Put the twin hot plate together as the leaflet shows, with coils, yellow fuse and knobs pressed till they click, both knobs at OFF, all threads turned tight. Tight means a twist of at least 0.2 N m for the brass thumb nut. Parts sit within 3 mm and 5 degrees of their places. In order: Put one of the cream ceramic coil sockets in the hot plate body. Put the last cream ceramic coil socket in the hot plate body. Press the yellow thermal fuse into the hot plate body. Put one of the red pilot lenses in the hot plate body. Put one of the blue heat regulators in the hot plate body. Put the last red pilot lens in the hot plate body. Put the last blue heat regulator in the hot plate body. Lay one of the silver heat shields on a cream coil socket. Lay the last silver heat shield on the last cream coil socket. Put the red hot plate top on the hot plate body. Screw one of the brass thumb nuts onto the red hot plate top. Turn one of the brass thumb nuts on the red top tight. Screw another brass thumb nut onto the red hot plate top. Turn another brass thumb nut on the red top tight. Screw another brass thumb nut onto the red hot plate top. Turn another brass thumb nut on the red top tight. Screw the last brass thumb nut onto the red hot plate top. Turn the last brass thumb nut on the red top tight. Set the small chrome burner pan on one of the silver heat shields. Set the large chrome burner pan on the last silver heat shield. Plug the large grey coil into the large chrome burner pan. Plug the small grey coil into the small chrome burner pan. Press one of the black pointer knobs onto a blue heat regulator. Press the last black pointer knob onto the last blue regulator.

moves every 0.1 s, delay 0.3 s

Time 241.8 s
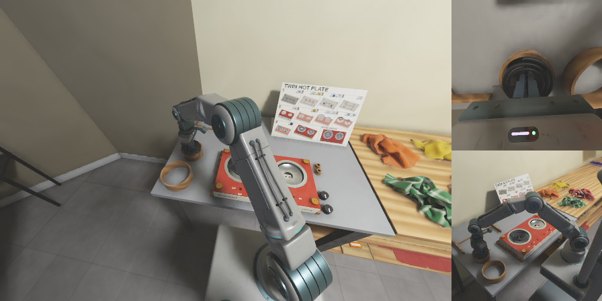C548 R455643386500600501485501401005e505552322

R540477485500469500500
R543488485500467500500
R543493485500467500500
R542497485500467500500
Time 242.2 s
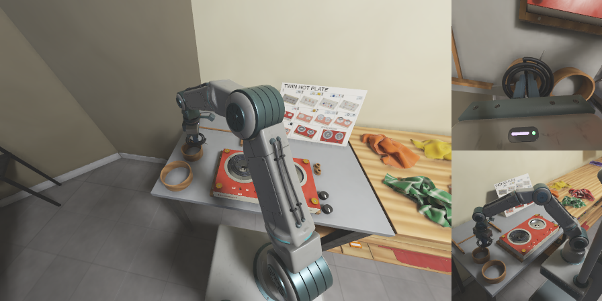C548 R468629382500600501519501402005e516541315

R543498485500467500500e531485486
R543499485500466500500
R543500485500466500500
R543500485500467500500
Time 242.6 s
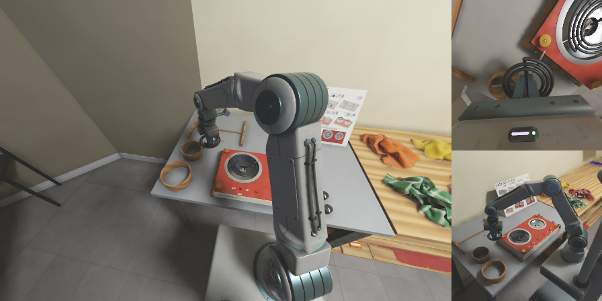C548 R485628375499600501561501421005e529533309

R543500485500467500500
R543500485500467500500
R542500485500466500500
R543500485500466499500
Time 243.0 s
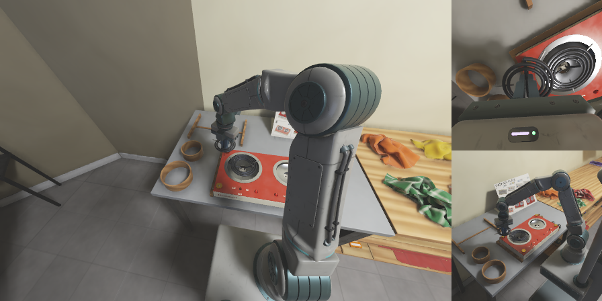C548 R503628369499600501591501458005e539528301

R543499485500467499500
R543499485500467500500
R543500485500467500500
R543501485500466500500
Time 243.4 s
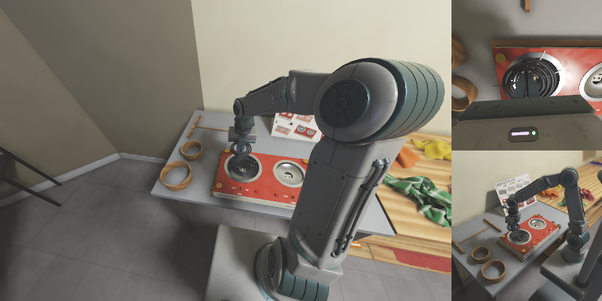C548 R520628363500600501600500504005e546524293

R543500485501466500500
R544500485501466500500
R543500484500467500500
R543502485500467499500
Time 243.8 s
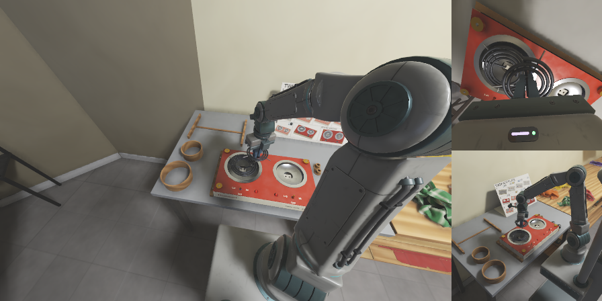C548 R538629356499600501587500549005e550522284

R543504485501466499500
R543507485501466500500
R541511485500467500500
R534519488500473500500
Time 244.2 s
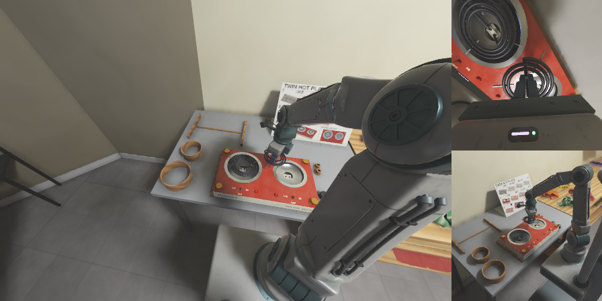C548 R556630350500600501555500583005e552521279

R525524491500480499500
R513520495500489499500
R505510499
R500503500
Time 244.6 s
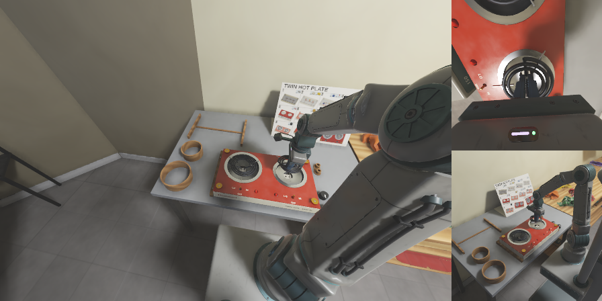C548 R570637345499600500520500598005e557522280

hold
hold
hold
R500502498
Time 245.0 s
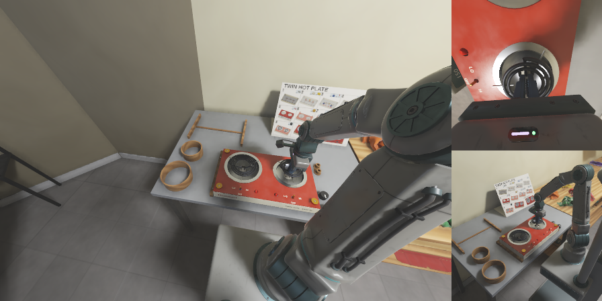C548 R571639344500600500516500599005e559522281

R501505497501500499500
R501509498
R500509499500500499500
R500507500
hold
